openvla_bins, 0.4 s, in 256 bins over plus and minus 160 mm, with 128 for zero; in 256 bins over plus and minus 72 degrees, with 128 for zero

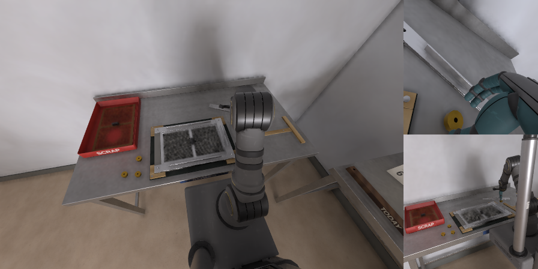R 196 -121 816, 0 58 81, 39 -75 53, 44, tips 13 11 105, 20 68 105, 6 67 105. Base. Head -12 54. Camera 629, 0 -58 -81

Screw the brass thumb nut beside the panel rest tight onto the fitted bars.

128 129 130 128 128 128 127 128 131 128 128 126 128 128 126 128 128 128 128 128 128
